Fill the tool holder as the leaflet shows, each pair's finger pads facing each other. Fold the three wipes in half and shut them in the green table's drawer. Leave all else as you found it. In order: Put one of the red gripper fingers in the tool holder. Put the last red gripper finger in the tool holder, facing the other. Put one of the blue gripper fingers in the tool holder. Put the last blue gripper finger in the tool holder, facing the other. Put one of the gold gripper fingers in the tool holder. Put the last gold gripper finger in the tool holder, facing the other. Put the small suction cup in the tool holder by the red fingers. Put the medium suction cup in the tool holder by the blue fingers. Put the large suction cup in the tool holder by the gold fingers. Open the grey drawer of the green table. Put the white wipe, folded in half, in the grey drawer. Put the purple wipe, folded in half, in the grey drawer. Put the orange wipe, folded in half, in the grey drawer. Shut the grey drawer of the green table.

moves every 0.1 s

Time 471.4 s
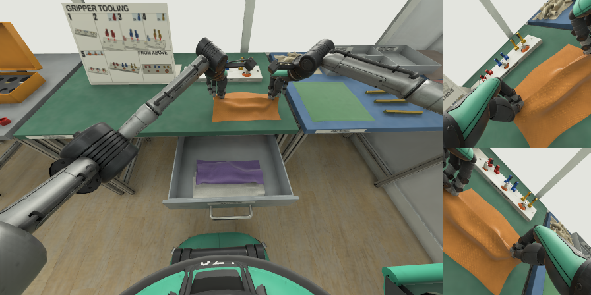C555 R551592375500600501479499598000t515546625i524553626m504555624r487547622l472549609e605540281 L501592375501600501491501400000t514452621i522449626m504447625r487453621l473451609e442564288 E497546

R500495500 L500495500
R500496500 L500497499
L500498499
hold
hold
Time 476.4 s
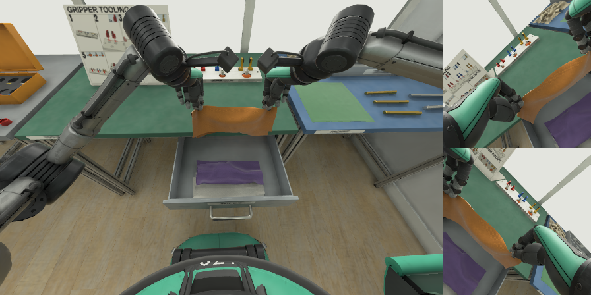C555 R534571334500600500479500598000t515546625i524553626m504555624r487547622l472549609e615532270 L484571333501600501491501400000t514452621i522449626m504447625r487453621l473451609e414568279 E497546

R496502490 L496502490
R497502493 L498501492
R498501496 L499501496
hold
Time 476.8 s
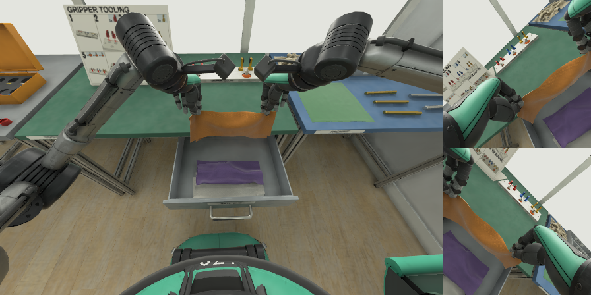C555 R533572330500600499479501598000t515546625i524553626m504555624r487547622l472549609e616532270 L482572329501600500491500400000t514452621i522449626m504447625r487453621l473451609e412569277 E497546

hold
hold
hold
hold
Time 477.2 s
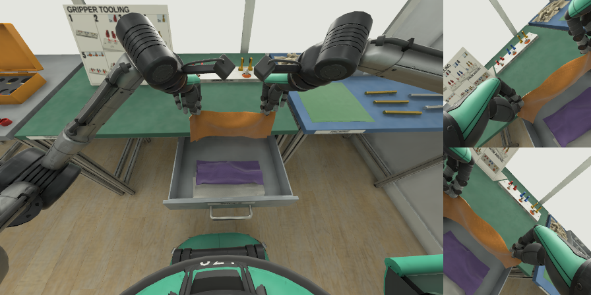C555 R533572330500600499479501598000t515546625i524553626m504555624r487547622l472549609e615532270 L482572329501600500491500400000t514452621i522449626m504447625r487453621l473451609e412569277 E497546

hold
hold
hold
hold
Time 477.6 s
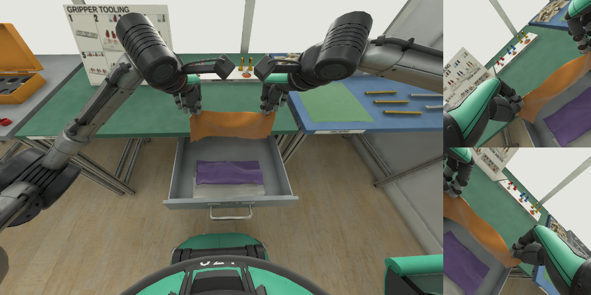C555 R533572330500600499479501598000t515546625i524553626m504555624r487547622l472549609e615532270 L482572329501600500491500400000t514452621i522449626m504447625r487453621l473451609e412569277 E497546

hold
hold
hold
R500500500
R501503501 L500503500
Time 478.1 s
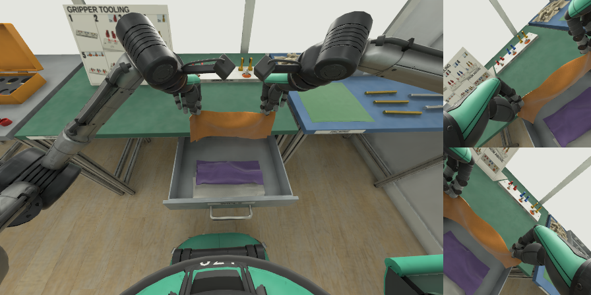C555 R533572330500600499479501598000t515546625i524553626m504555624r487547622l472549609e615532270 L482572329501600500491500400000t514452621i522449626m504447625r487453621l473451609e412569277 E497546

R501507502 L501506502
R502510503 L501510503
R502513504 L502513504
R502515504501500500500e501502499 L502515504
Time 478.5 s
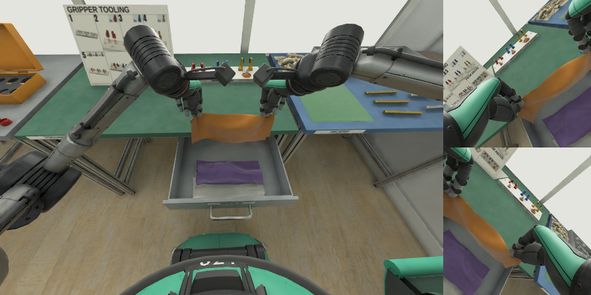C555 R533576331500600499479501598000t515546625i524553626m504555624r487547622l472549609e616534270 L483576330501600500491500400000t514452621i522449626m504447625r487453621l473451609e412571276 E497546

R501515503e501501499 L501516503
R501515502 L500516502
R500515501501500501500 L500515501501500500500
R500516500 L500516500
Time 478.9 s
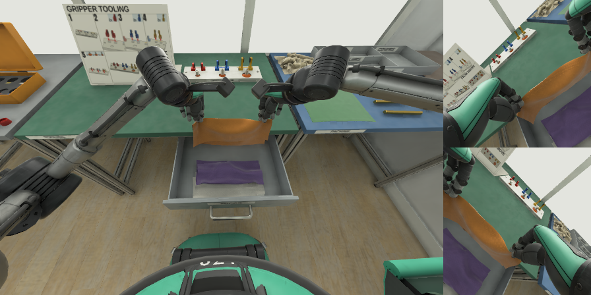C555 R534583333500600500479500598000t515546625i524553626m504555624r487547622l472549609e616535269 L483583331500600500491500400000t514452621i522449626m504447625r487453621l473451609e411573273 E497546

R500516499501500500500 L500515500501500500500
R500516500 L500515500
R500515500501500500500 L500516500501500500500e495503495
R500515500501500500500 L500516500
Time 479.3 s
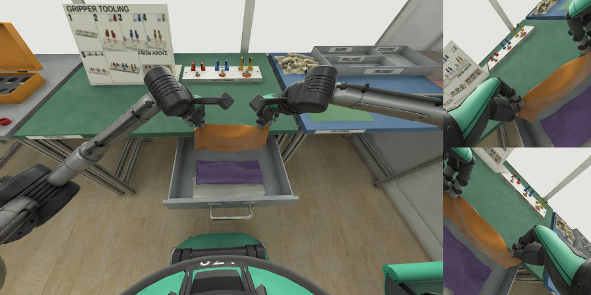C555 R534589333500600502479498598000t515546625i524553626m504555624r487547622l472549609e616537269 L483590331500600502491502400000t514452621i522449626m504447625r487453621l473451609e410575271 E497546

R500516499501500500500 L500515500501500500500
R500516500501500500500 L500515500501500500500
R500515500501500500500 L499515500
R500515500501500500500 L500516499501500500500
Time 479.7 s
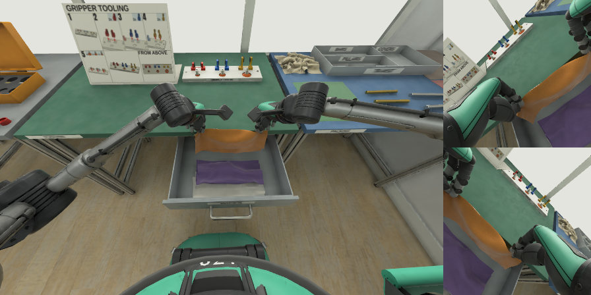C555 R534596333500600503479497598000t515546625i524553626m504555624r487547622l472549609e616540269 L483596331500600503491503400000t514452621i522449626m504447625r487453621l473451609e408577268 E497546

R500516499501500500500 L500516499
R500516499501500500500 L500516500501500500500
R500515500 L500515500
R500515500501500500500e499502501 L500515499501500500500
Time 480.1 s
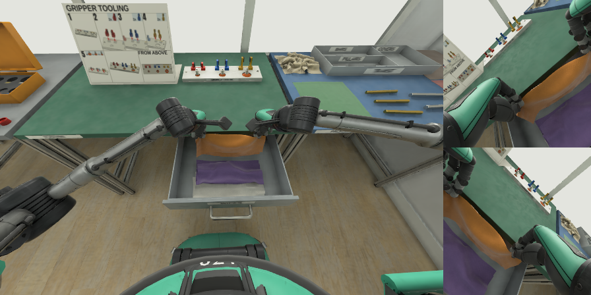C555 R534603333500600504479496598000t515546625i524553626m504555624r487547622l472549609e615543269 L483603331500600504491504400000t514452621i522449626m504447625r487453621l473451609e408579265 E497546

R500515499 L500516499
R500514496501500500500 L500514497501500500500
R500513493501500500500 L500512494502500500500
R501510490502500500500 L500510490502500500500
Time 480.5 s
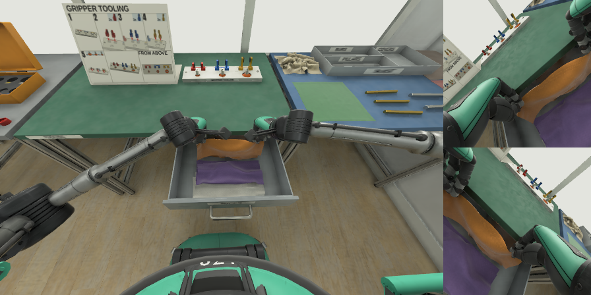C555 R534609331500600505479495598000t515546625i524553626m504555624r487547622l472549609e615544269 L483609330500600506491506401000t514452621i522449626m504447625r487453621l473451609e407581262 E497546

R501507487 L501508487
R500507485502500500500 L501507485501500500500
R500506485 L500506485502500500500
R501506485 L500506485
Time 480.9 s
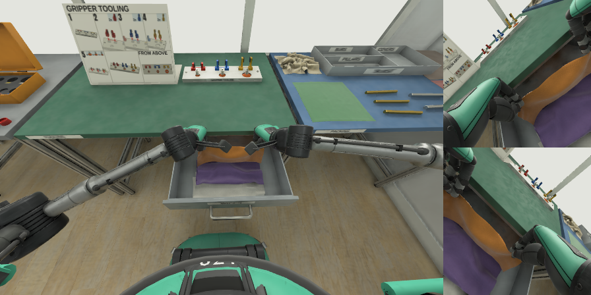C555 R534612327500600508479492597000t515546625i524553626m504555624r487547622l472549609e617546266 L483612325500600508491508401000t514452621i522449626m504447625r487453621l473451609e405582258 E497546

R501507485 L501506485e495500494
R500508486 L501508486
R500508487 L500509487
R500508487 L500509487
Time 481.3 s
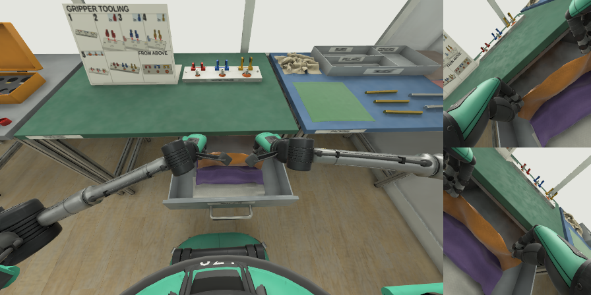C555 R534615321500600508479492597000t515546625i524553626m504555624r487547622l472549609e618547263 L483616319500600509491509401000t514452621i522449626m504447625r487453621l473451609e403583255 E497546

R500509486 L500508487
R501510487501500500500 L501509487
R501510487 L501510488501500500500
R501511488 L501511488
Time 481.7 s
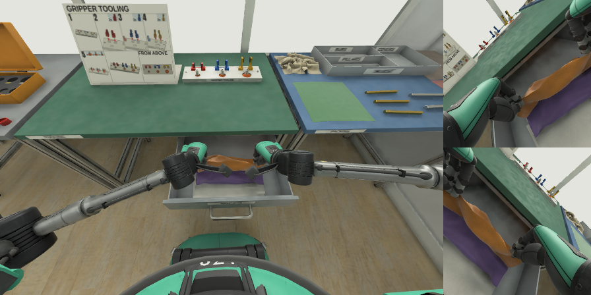C555 R534620314500600509479491597000t515546625i524553626m504555624r487547622l472549609e618549261 L484620313500600509491509401000t514452621i522449626m504447625r487453621l473451609e402584251 E497546

R500511488501500500500 L500511488
R500511489 L500511488501500500500
R501511489 L500511489
R501512489e500502499 L501512489
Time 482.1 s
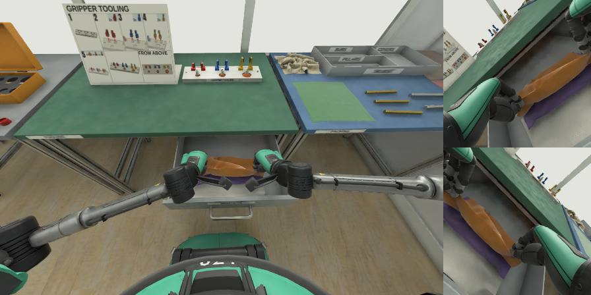C555 R534624310500600510479490597000t515546625i524553626m504555624r487547622l472549609e619551260 L484625309500599510491510401000t514452621i522449626m504447625r487453621l473451609e401585247 E497546

R500512489 L501512489
R500511490 L500512490
R500512489 L500512490
R500512489 L500512489
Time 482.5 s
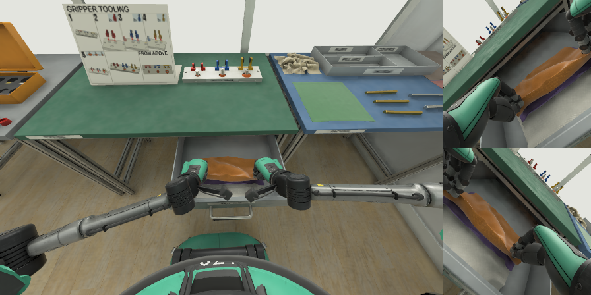C555 R535630305500600510479490597000t515546625i524553626m504555624r487547622l472548609e618553259 L484631304500599510491510401000t514452621i522449626m504447625r487453621l473451609e401586244 E497546

R501512490 L500511490
R501509491 L500510492e499500498
R500506494 L500507494
R499503496 L500503497
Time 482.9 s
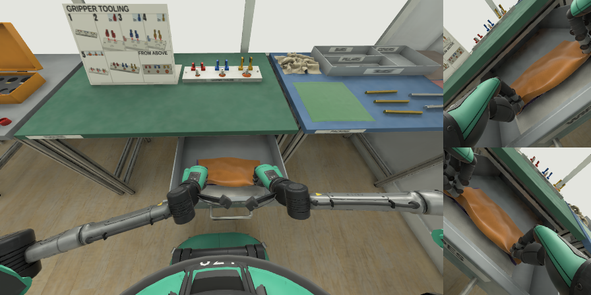C555 R535634301500600510479490597000t515546625i524553626m504555624r487547622l472549609e618555258 L484635300500599510491510401000t514452621i522449626m504447625r487453621l473451609e400587243 E497546

R499501499
hold
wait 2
R500500499 L500500499
R500500497 L500500498
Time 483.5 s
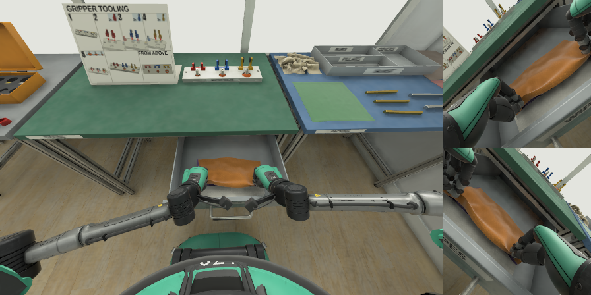C555 R535635301500600510479490597000t515546625i524553626m504555624r487547622l472549609e618555258 L484635300500599510491510401000t514452621i522449626m504447625r487453621l473451609e400587242 E497546

R501501496 L500501496
R501502495 L500502494
R500502494 L500502494
R500501494 L500501495
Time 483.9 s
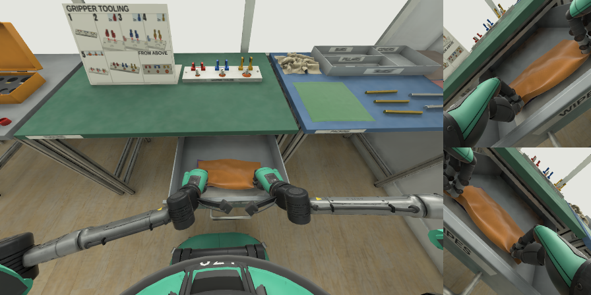C555 R535635299500600510479490597000t515546625i524553626m504555624r487547622l472549609e618555258 L484636298500599510491510401000t514452621i522449626m504447625r487453621l473451609e400587241 E497546

R500501495 L500501496
R500501497 L500501497
hold
L500500499
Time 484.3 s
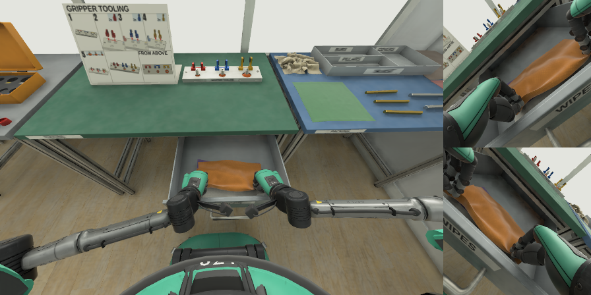C555 R535636298500600510479490597000t515546625i524553626m504555624r487547622l472549609e618556257 L484636296500599510491510401000t514452621i522449626m504447625r487453621l473451609e400587240 E497546

hold
hold
R500497501 L500497501
R500495503 L500495503
R500492506 L500492506
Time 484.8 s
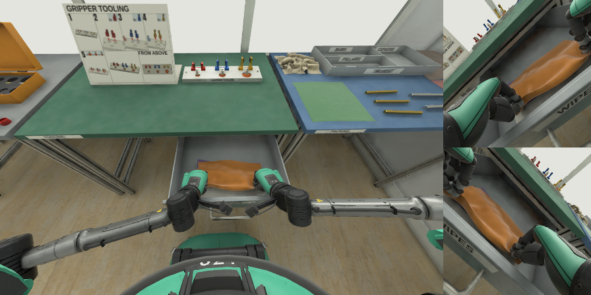C555 R535635299500600510479490597000t515546625i524553626m504555624r487547622l472549609e618555257 L484635297500599510491510401000t514452621i522449626m504447625r487453621l473451609e400587241 E497546

R500489507 L500489507499500500500
R500488507499500500500 L500488508
R500488508 L500488508
R500489508499500500500 L500488508499500500500
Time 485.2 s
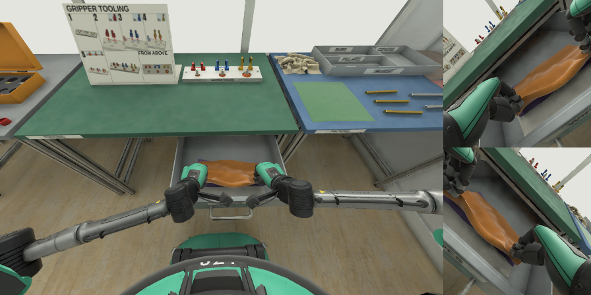C555 R535630302500600509479491597000t515546625i524553626m504555624r487547622l472549609e619553257 L484630300500600509491509401000t514452621i522449626m504447625r487453621l473451609e400586243 E497546

R500489508 L500489507
R499489508499500500500e500493505 L500489508499500500500
R499489508 L500488508
R499489508499500500500 L500489508499500500500
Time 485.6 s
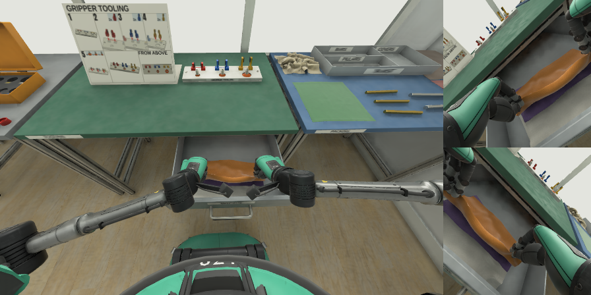C555 R535625305500600508479493597000t515546625i524553626m504555624r487547622l472549609e619550259 L484625304500600508491508401000t514452621i522449626m504447625r487453621l473451609e401586246 E497546

R500489508 L500489508499500500500
R500488509499500500500 L499489509
R500489509 L499489508499500500500e501496510
R500489509499501500500 L499489509499500500500e501496510
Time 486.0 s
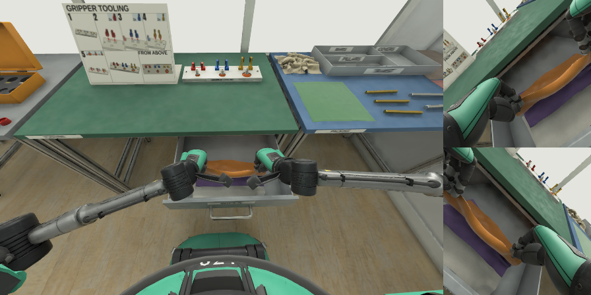C555 R534620309500600506479494598000t515546625i524553626m504555624r487547622l472549609e619548260 L484620307500600506491506401000t514452621i522449626m504447625r487453621l473451609e401585249 E497546

R500489509498501500500 L500489508498500500500e502497509
R500489509498500500500 L500489509
R500489509 L500489509498500500500
R500490509498500500500 L500489509
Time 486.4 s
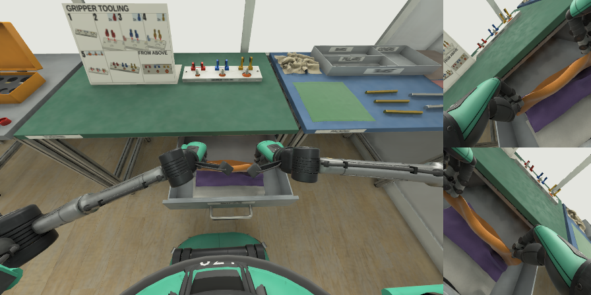C555 R534616312500600504479496598000t515546625i524553626m504555624r487547622l472548609e619546261 L484616311500600503491503400000t514452621i522449626m504447625r487453621l473451609e402584253 E497546

R500490509 L499489509498500500500
R499489509498500500500 L499490509
R499489509 L500489509498500500500
R499489509498500500500 L500489508
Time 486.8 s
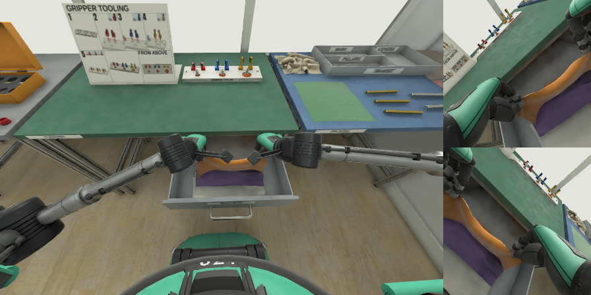C555 R534612316500600501479499598000t515546625i524553626m504555624r487547622l472548609e619545262 L484612314500600501491501400000t514452621i522449626m504447625r487453621l473451609e404583256 E497546

R500489509 L500489509499500500500
R500489508498500500500 L500489508498500500500
R500488507 L499488507498500500500
R500488507498501500500 L499488507498500500500
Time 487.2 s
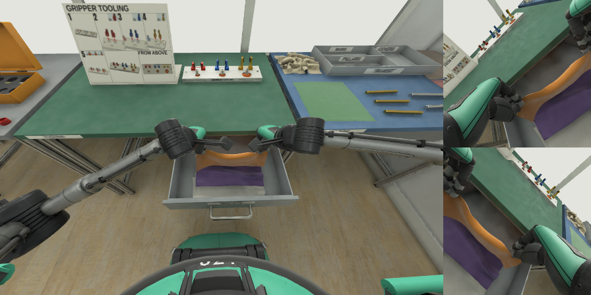C555 R534607319500600498479501598000t515546625i524553626m504555624r487547622l472549609e618543264 L483607318500600498491498400000t514452621i522449626m504447625r487453621l473451609e405582260 E497546

R500488507 L500488507
R499487505499500500500 L500487505499500500500
R500487502 L500487502498500500500
R500487501499500500500 L500487501
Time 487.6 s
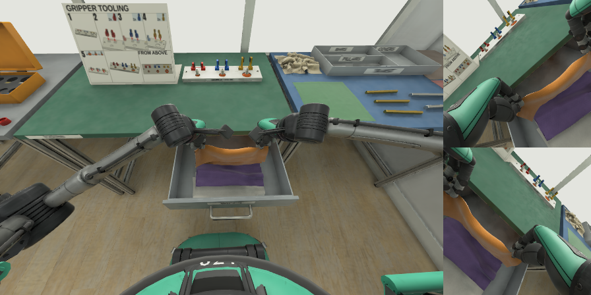C555 R534601321500600496479504598000t515546625i524553626m504555624r487547622l472549609e618541265 L483601320500600496491496400000t514452621i522449626m504447625r487453621l473451609e407580263 E497546

R500486501498500500500 L500487500
R500489500e499493502 L500489500499500500500
R500492500 L500492500
L500495500
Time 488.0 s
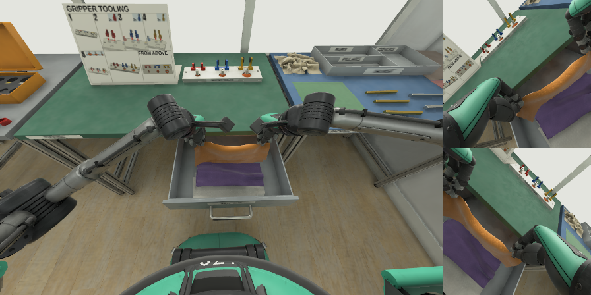C555 R534597321500600495479505598000t515546625i524553626m504555624r487547622l472548609e618539265 L483597320500600495491495401000t514452621i522449626m504447625r487453621l473451609e408579265 E497546

hold
hold
L500500500
hold
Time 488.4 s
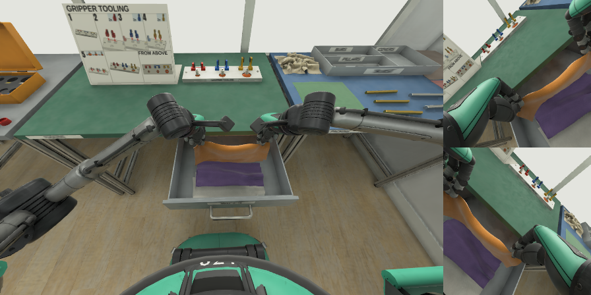C555 R534597321500600495479505598000t515546625i524553626m504555624r487547622l472548609e618539265 L483597320500600495491495401000t514452621i522449626m504447625r487453621l473451609e408579265 E497546

hold
hold
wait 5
R500500498499500500500 L500500498
R500501495 L500501495499500500500
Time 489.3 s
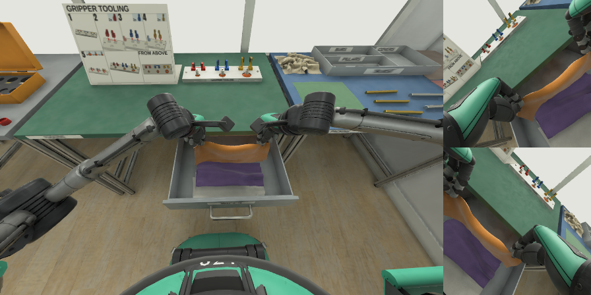C555 R534597321500600494479505598000t515546625i524553626m504555624r487547622l472549609e618539265 L483597320500600495491495401000t514452621i522449626m504447625r487453621l473451609e408579265 E497546

R500501492498500499500 L500502492497500500500
R500502490496500499500 L500502491496500500500
R500502490496500500500 L500502490496500500500
R500503490496500500500 L500503489496500500500
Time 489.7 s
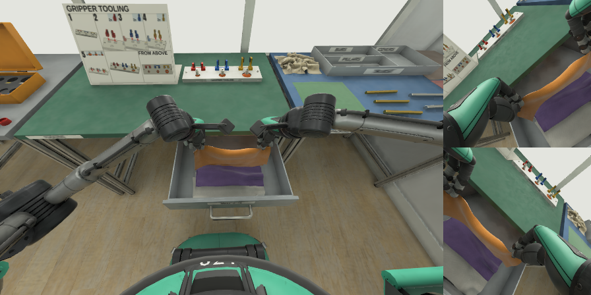C555 R534598317500599490479510597000t515546625i524553626m504555624r487547622l472549609e618539265 L483598316500599490491490401000t514452621i522449626m504447625r487453621l473451609e408580264 E497546

R500503489496500500500 L500503489496500500500e497499498
R500503490496500500500 L500503490496500500500e497499499
R500503490496500500500 L500503490496500500500
R500504490496500500500 L500505490496500500500
